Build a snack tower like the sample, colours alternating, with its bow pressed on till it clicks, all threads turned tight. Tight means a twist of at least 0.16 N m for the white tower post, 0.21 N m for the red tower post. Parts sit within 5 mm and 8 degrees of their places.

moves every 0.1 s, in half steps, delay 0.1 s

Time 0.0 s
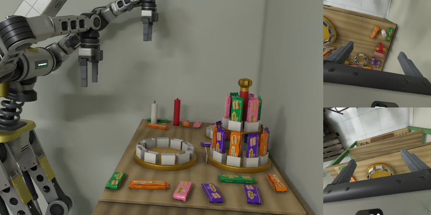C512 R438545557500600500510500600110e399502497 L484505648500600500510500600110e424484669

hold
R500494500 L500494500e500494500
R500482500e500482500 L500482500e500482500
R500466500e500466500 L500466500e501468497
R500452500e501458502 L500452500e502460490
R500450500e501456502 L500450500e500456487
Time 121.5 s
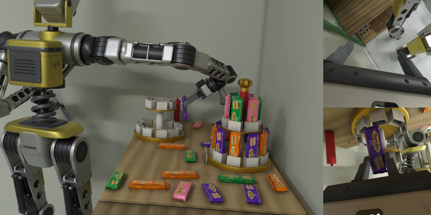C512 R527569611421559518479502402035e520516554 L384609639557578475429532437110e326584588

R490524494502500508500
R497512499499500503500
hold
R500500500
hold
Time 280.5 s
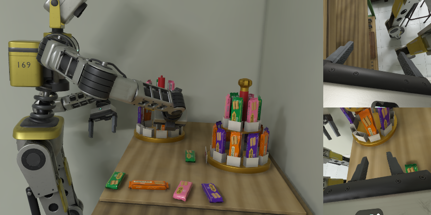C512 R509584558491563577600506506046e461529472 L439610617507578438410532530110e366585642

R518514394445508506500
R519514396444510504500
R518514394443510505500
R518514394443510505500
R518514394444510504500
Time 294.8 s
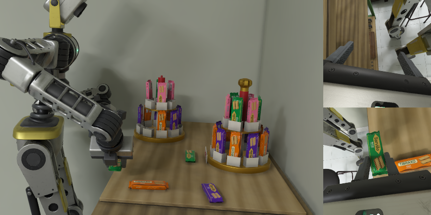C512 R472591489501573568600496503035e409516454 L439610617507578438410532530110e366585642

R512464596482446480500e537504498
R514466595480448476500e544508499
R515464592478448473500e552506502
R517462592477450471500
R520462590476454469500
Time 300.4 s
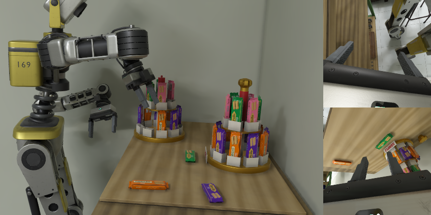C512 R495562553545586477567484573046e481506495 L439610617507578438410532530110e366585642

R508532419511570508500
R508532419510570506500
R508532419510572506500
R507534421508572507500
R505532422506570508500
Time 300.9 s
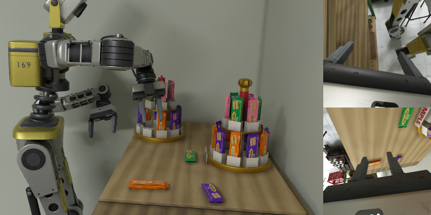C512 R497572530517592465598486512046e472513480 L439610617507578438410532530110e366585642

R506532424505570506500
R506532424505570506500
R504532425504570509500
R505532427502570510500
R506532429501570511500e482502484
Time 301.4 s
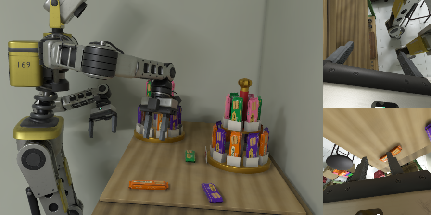C512 R498581509486594469584495446046e462517471 L439610617507578438410532530110e366585642

R506532429499568512500
R506532429497568512500
R505532431496568515500
R507528435496564515500
R506524446494552512500
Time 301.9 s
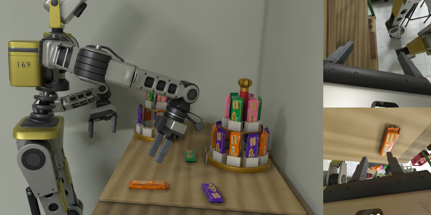C512 R500590489459590487533501406046e459520469 L439610617507578438410532530110e366585642

R504516463495536509500
R503508479498520505500
hold
hold
hold
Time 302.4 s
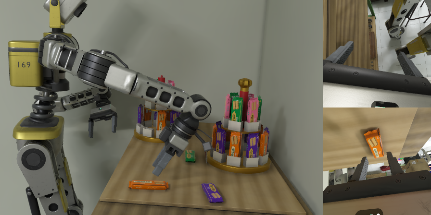C512 R501593480450586499503500400046e461522470 L439610617507578438410532530110e366585642

hold
R500514500
R497526499
R497538499
R497542499
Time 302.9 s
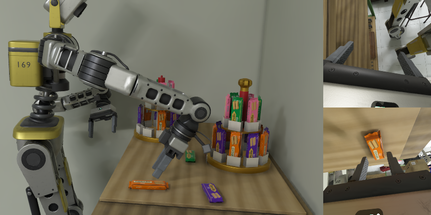C512 R500596481450586498504500400046e462523471 L439610617507578438410532530110e366585642

R498538501
R500530500499500498500
R500516500
hold
R500500500
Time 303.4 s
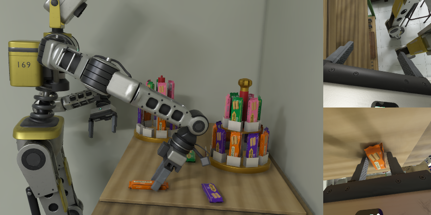C512 R500605481450587498503500400046e463526472 L439610617507578438410532530110e366585642

hold
R499500498500500500497
R500500500500500500496
hold
R500500500500500500497
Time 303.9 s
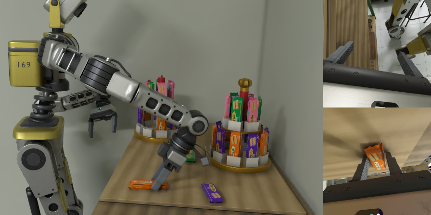C512 R500605481450587498504500400042e463526472 L439610617507578438410532530110e366585642

hold
R500500500500500500497
hold
R500500500500500500497
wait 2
R500496500
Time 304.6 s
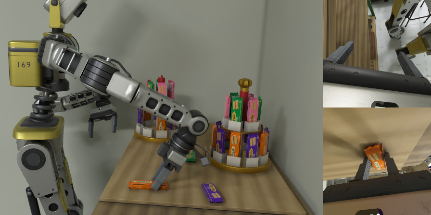C512 R500605481450587498504500400035e463526472 L439610617507578438410532530110e366585642

R500482500
R498464505
R497456530497492495500
R495456560493484490500
R495464587488482479500
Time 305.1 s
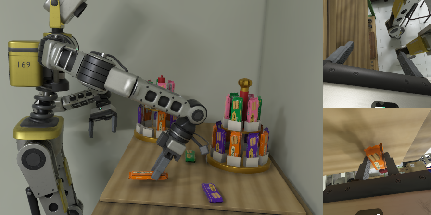C512 R500597485453588495508498400035e461524470 L439610617507578438410532530110e366585642

R496474604487484468500e498478496
R496474608489486463500
R499466609490490460500
R500462608493494457500
R500460606495496456500
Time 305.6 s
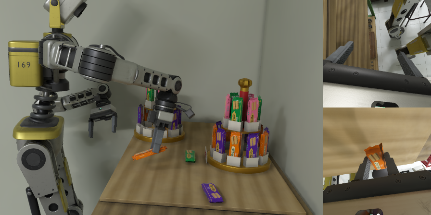C512 R499588513485597479517482403035e461519470 L439610617507578438410532530110e366585642

R497456606498496454500
R495456606500498453500
R495456606503498454500
R492456605505498455500e556486571
R491456606507496455500e558484585
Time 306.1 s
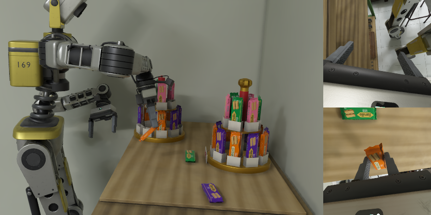C512 R498576543529593479511475404035e473517481 L439610617507578438410532530110e366585642

R487458608510494455500e555488598
R483462608514492456500e549478607
R481464609517490457500e539456623
R477466610518486458500e527440631
R470472609520480462500e508436638
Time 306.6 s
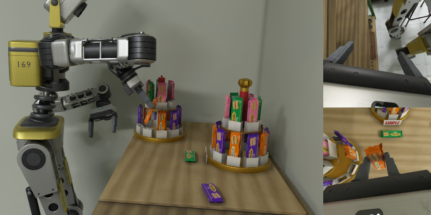C512 R494565573566574493509482402035e487510509 L439610617507578438410532530110e366585642

R466482609523474465500e493436634
R461496605524470471500e479444629
R460522594522466481500e479476605
R464544577517464490500e487514575
R475550545511476495500e498536543
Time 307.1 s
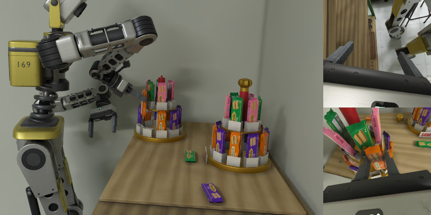C512 R484565600581552526532497405035e485496545 L439610617507578438410532530110e366585642

R489542519504488500500e500530522
R495524504
R500508500500500500500
hold
R500500500500500500500
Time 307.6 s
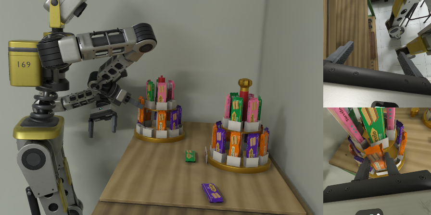C512 R482573605580550534540500408035e485502551 L439610617507578438410532530110e366585642

R499502498
R500510500
R500522500
R498532501
R500536500
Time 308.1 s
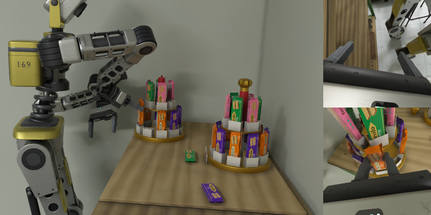C512 R482576605579550535540500408035e485504552 L439610617507578438410532530110e365585642

R500534500
R500526500
R500514500
hold
hold
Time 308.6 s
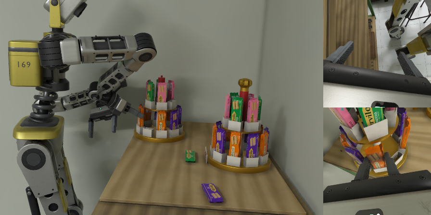C512 R482583605579550534540500408035e485510554 L439610617507578438410532530110e366585642

hold
R500500500500500500511
hold
hold
hold
R500490500
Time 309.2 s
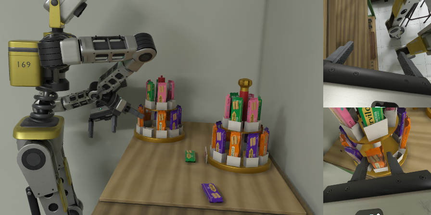C512 R482583605579550535540500408046e485510554 L439610617507578438410532530110e366585642

R500472500e499478494
R502450499493498503500e497450484
R504428500479496508500e497418466
R510422498463490515500e489402450
R513434490449484522500
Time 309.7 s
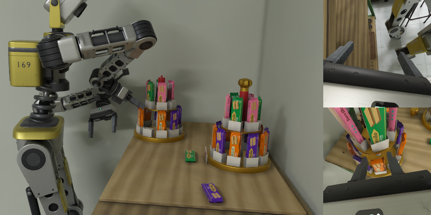C512 R483570605576557530542492410046e484499550 L439610617507578438410532530110e366585642

R514448478441482526500
R514458465438480527500
R514466451438478527500
R514476436440478528500
R518488421440478528500
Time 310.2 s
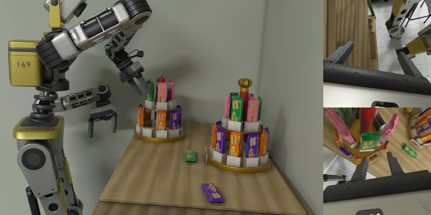C512 R487558595555583503563460434046e479479535 L439610617507578438410532530110e365585642

R522496410443478529500
R524506400445478528500
R526516390447478528500
R528526387451480528500
R530532386457482527500
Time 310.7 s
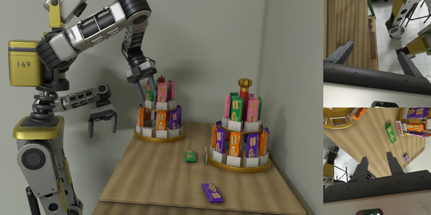C512 R493559569534588467585456472046e480479523 L439610617507578438410532530110e365585642

R533540387462484527500e504522458
R536546390465486525500
R541554394470488525500
R545560399474490525500e513560456
R553568415481492525500e517580461
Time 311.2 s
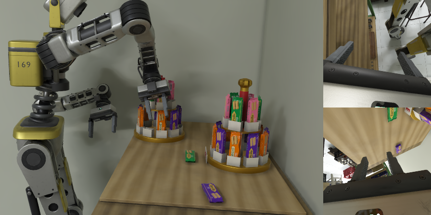C512 R503571538519580443597474496046e481487511 L439610617507578438410532530110e365585642

R565578436487496524500e519586480
R576576477496500524500e522588509
R583566529508502521500e525580543
R577548574516504515500e524562575
R565530600520504508500e519542591
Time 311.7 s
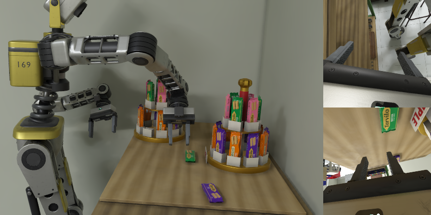C512 R522591531501580440600497497046e487509510 L439610617507578438410532530110e366585642

R549516599519502502500e511530579
R533504575515502499500
R517500545
R507500519504500500500
hold
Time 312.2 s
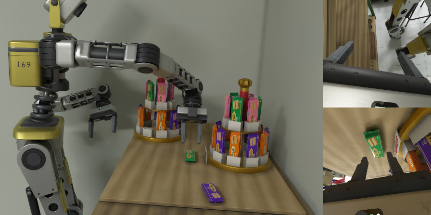C512 R531594550497586449600501495046e490517528 L439610617507578438410532530110e366585642

hold
hold
hold
R500512500
R500524500
R500536500499498498500
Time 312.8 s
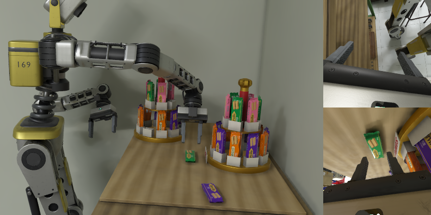C512 R532595550497587450600500495046e490518528 L439610617507578438410532530110e366585642

R498542501
R498538501
R500530500
R499516498
hold
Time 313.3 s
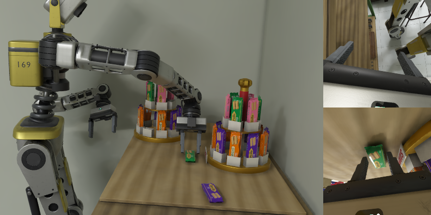C512 R532604550498586450600500496046e489524530 L439610617507578438410532530110e366585642

hold
hold
R503500501502500499497
R502500499502500499496
R500500500500500500497
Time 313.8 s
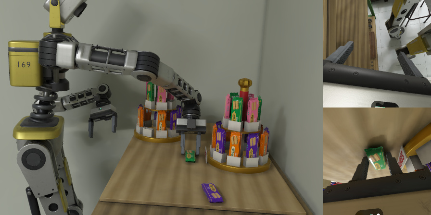C512 R532605550498587450600499496042e489524530 L439610617507578438410532530110e366585642

hold
R500500500500500500497
hold
R500500500500500500497
hold
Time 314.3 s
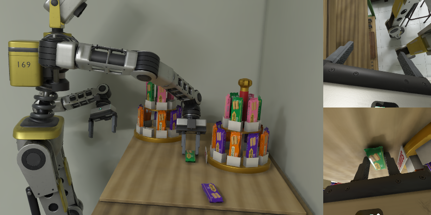C512 R532605549498587450600499496036e489524530 L439610617507578438410532530110e366585642

hold
hold
R500490500
R498472501
R488448499505498506500
R471426496513494518500
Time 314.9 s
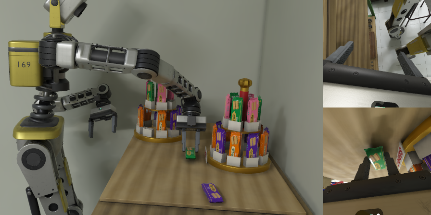C512 R531601550498587451600500496036e489522529 L439610617507578438410532530110e366585642

R453420494523488529500
R432428492533482537500
R419436492541480540500
R416438491543480539500
R419438492545478539500
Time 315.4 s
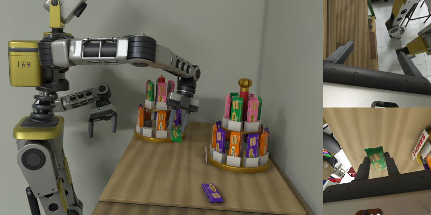C512 R515581548476594475595528515036e487511509 L439610617507578438410532530110e366585642

R422438495548478535500
R435448493541484527500
R454464495528490518500e475496457
R473480499517494512500
R489492501507496506500
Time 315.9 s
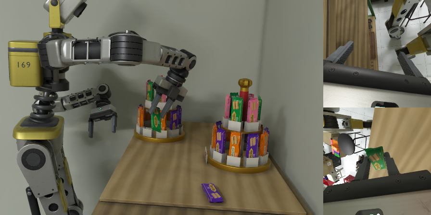C512 R498568546456590502583539540036e478509489 L439610617507578438410532530110e366585642

hold
hold
B500500501
B500500511
B500500527
R501500502 B500500544
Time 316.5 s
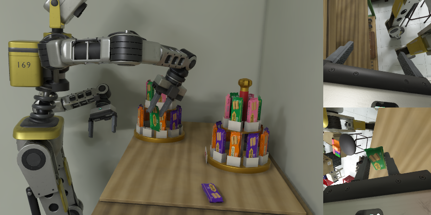C512 R498567548455589503581540543036e479509489 L438610617508578438410532529110e365585642

B500500556
R501500502 L498500501 B500500560
B500500557
B500500546
B500500530
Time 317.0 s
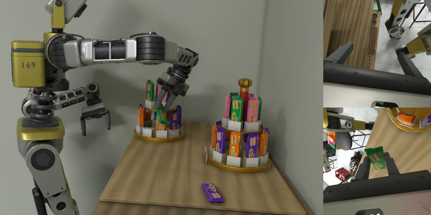C512 R502567570455589494571540558036e495509509 L430610626520578441406532510110e353585635

hold
R501500497 L502500499
hold
R499500498
hold
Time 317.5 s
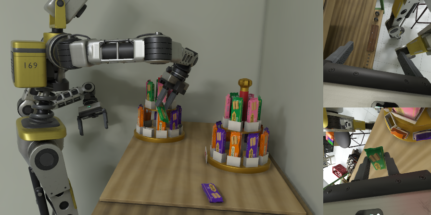C512 R503567575456589491568540562036e499509514 L428610628523578442406532506110e350585633

hold
R501498502
R504488509506498504500
R507476519515496508500
R513458536527492514500
